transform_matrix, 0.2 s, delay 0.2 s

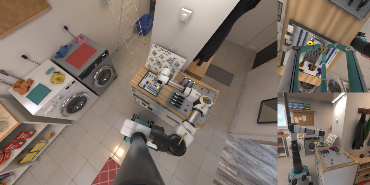R 536 -34 79, 0 0 -100, -96 28 0, 30, tips 0 -22 199, 18 11 199, -19 11 200. Base. Camera 37 14 1064, 33 14 -93, 37 -93 0
matrix: -0.284 -0.959 -0.001 0.536 -0.959 0.284 0.000 -0.034 0.001 0.001 -1.000 0.079; gripper: 0.030; thumb: 0.000 -0.022 0.199; index: 0.018 0.011 0.199; middle: -0.019 0.011 0.200
base: 0.000 0.000 0.000

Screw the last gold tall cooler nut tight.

matrix: 0.662 -0.749 0.004 0.537 -0.749 -0.662 0.005 -0.033 -0.002 -0.006 -1.000 0.079; gripper: 0.021; thumb: 0.000 -0.017 0.199; index: 0.014 0.009 0.199; middle: -0.014 0.008 0.200
